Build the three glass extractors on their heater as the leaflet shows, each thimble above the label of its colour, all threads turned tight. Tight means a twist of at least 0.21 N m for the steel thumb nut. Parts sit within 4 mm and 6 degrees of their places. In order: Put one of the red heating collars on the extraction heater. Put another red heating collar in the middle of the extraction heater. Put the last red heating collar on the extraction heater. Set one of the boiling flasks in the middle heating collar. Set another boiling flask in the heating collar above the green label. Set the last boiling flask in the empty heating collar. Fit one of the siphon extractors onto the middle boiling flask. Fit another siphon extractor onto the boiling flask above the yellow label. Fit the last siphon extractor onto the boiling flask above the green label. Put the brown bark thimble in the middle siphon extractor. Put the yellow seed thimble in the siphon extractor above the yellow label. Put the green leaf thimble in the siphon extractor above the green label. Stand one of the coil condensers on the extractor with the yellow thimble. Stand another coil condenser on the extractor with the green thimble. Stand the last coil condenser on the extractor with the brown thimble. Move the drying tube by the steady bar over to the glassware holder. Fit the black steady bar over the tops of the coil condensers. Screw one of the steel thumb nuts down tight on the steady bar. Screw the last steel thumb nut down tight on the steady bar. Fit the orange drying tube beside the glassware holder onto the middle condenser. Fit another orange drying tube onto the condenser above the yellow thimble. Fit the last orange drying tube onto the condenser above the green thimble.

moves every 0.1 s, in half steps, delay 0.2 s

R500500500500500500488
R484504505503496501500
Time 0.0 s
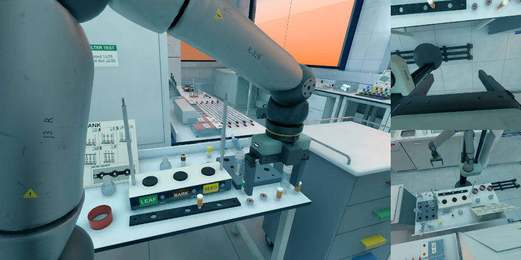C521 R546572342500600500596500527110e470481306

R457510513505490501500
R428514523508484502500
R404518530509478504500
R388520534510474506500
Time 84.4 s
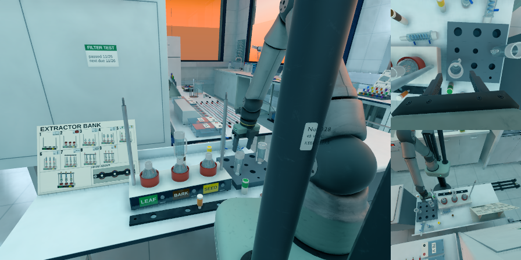C521 R554604450493599515592500540066e566471388

R497530506
R499514501
hold
hold
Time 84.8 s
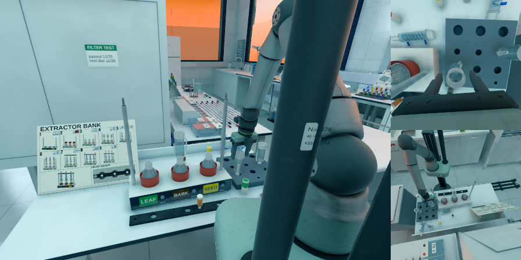C521 R554613452493599516592500539066e565478396

hold
R500500500500500500460
R500500500500500500460
R500500500500500500460
R500500500500500500490
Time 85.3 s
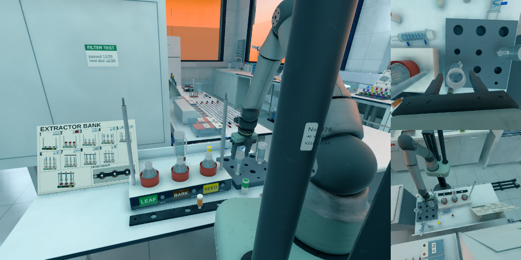C521 R554613451493599516592500539049e565478396

R500490500500500500490
R500472500500500500490
R501454499
R500444497
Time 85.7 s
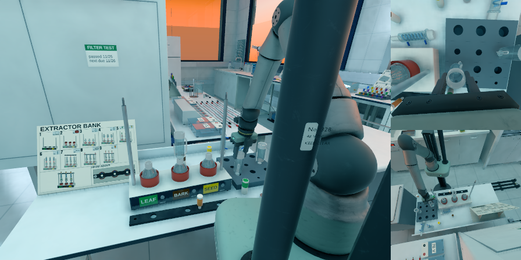C521 R553612451493599516592500539041e565477395

R503432486500504500500
R506420463500508500500
R507414442500512500500
R507416431500516500500
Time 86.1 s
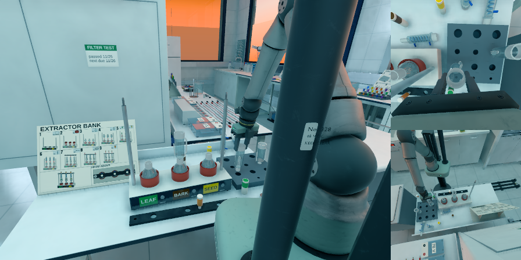C521 R554600450493598516592500538041e565470386

R496418428500520500500
R476418434497526500500
R452420449497534500500
R432424466497538500500
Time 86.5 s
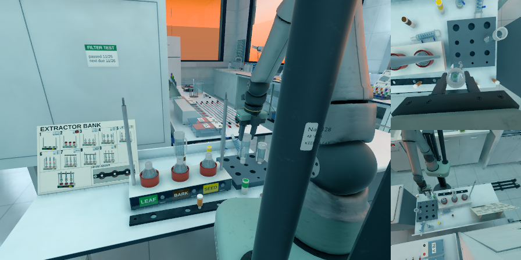C521 R554579434496598517597500524041e565457358

R417432482497542500500
R405440496497546500500
R407456508497546500500
R418474517499544501500
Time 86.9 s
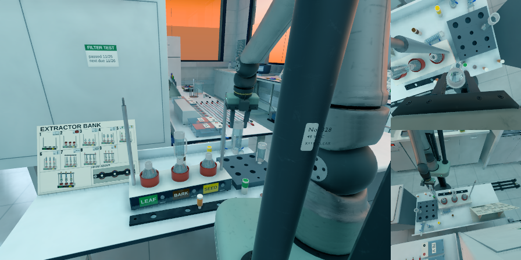C521 R541565427500599516600500499041e564455348

R435494528500544500500
R453516535500542500500
R466536540501536501500
R477546537501530501500
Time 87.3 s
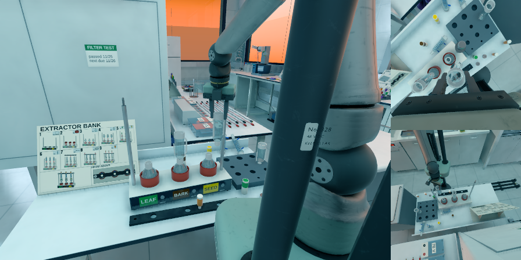C521 R523558431506599514593499465041e558456354

R487542527500522500500
R494532514500512500500
R497518503
hold
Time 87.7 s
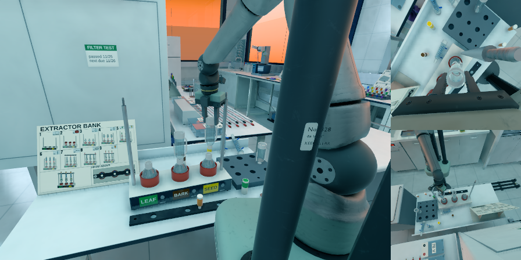C521 R517567439509599512583499444041e550461365

R500500500
hold
hold
R500500500
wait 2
R500502500
R500504500
R500506500
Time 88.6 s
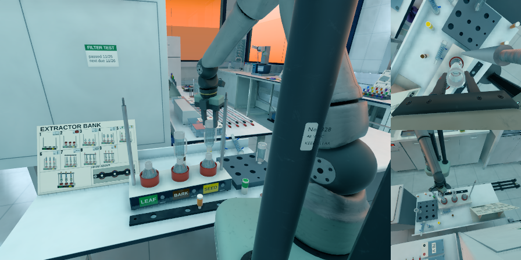C521 R517570439509599512582500442041e549462366

R500506500
R500506500
R500508500
R500510500
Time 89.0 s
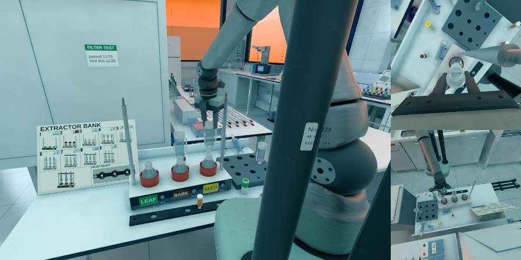C521 R517571439509599512582500442041e549462367

R500510500
R500510500
R500510500
R500510500
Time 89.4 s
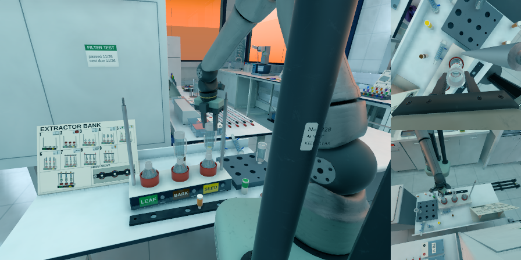C521 R517573439509599512582500442041e549463368

R500512500
R500512500
R500510500
R501510499
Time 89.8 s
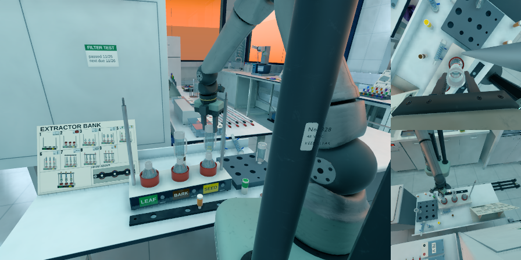C521 R517576439509599512582500442041e548463369

R500510500
R500508500
hold
hold
